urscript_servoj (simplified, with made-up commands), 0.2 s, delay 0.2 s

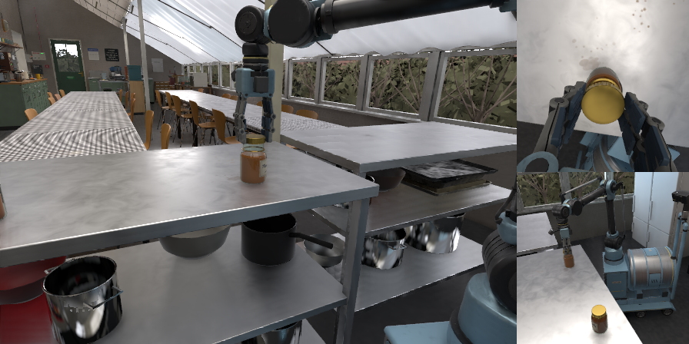R joints -54 6 96 0 89 -141, 606 482 127, 0 0 -100, 27 -96 0, 56. Camera -184 570 277, 95 -12 -30, -12 -99 2
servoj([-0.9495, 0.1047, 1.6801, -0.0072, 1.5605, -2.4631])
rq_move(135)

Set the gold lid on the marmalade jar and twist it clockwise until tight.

servoj([-0.9505, 0.1091, 1.7108, -0.0072, 1.5606, -2.4619])
rq_move(155)
